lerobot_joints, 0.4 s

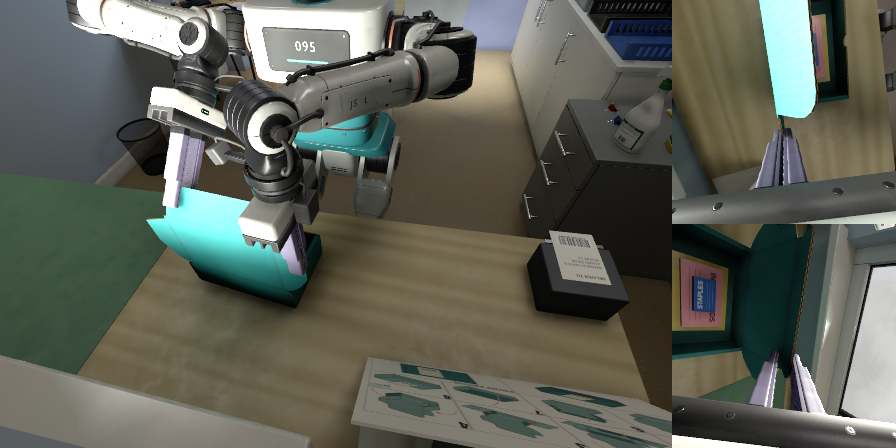R joints 117 27 -102 109 -113 78 -2, 570 -77 967, 72 -1 -69, 69 -2 72, 19. L joints 105 15 -98 52 104 -96 -55, 598 144 903, 1 0 -100, -100 2 -1, 2. Torso joints 222. Base. Camera 859 323 1335, -62 -25 -74, -31 95 -6
{"right_j1.pos": 117.1, "right_j2.pos": 26.7, "right_j3.pos": -101.7, "right_j4.pos": 109.2, "right_j5.pos": -113.4, "right_j6.pos": 78.0, "right_j7.pos": -2.0, "right_grip.pos": 15, "left_j1.pos": 105.4, "left_j2.pos": 15.4, "left_j3.pos": -97.8, "left_j4.pos": 52.0, "left_j5.pos": 103.6, "left_j6.pos": -95.9, "left_j7.pos": -54.9, "left_grip.pos": 1, "t1.pos": 221.5, "forward.pos": 0.0, "left.pos": 0.0, "turn_left.pos": 0.0}

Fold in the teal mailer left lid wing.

{"right_j1.pos": 116.2, "right_j2.pos": 23.9, "right_j3.pos": -97.7, "right_j4.pos": 94.1, "right_j5.pos": -96.9, "right_j6.pos": 80.4, "right_j7.pos": -17.7, "right_grip.pos": 28, "left_j1.pos": 105.2, "left_j2.pos": 14.7, "left_j3.pos": -97.8, "left_j4.pos": 50.2, "left_j5.pos": 103.7, "left_j6.pos": -96.5, "left_j7.pos": -55.8, "left_grip.pos": 0, "t1.pos": 221.5, "forward.pos": 0.0, "left.pos": 0.0, "turn_left.pos": 0.0}
